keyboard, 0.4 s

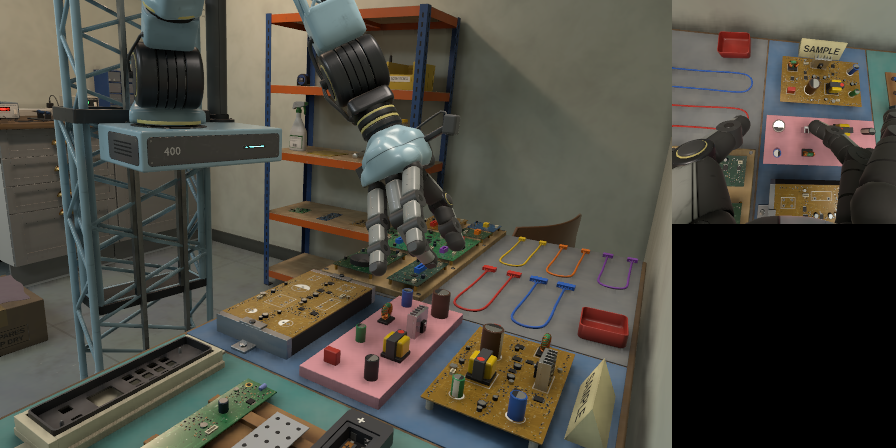R 151 195 641, 46 82 -34, -55 -4 -84, 80, tips 0 -59 176, 30 125 157, 0 45 178, -30 121 160. Camera 315, 1 26 97, 100 -5 0

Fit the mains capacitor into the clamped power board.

> d6 f36 w2 x28 thumb 0 10 0 middle 0 -10 0
